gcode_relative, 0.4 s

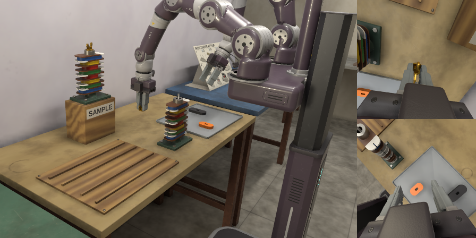R 358 -119 1005, 27 41 -87, 83 -56 -1, 65. L 524 136 902, 2 0 -100, 100 7 2, 17. Base. Camera -276 1169 1347, 48 -80 -35, -84 -53 7

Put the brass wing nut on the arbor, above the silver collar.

T2 G91 G1 X-49.7 Y-3.0 Z74.4 A-0.2 B0.1 C-1.3 S0.0
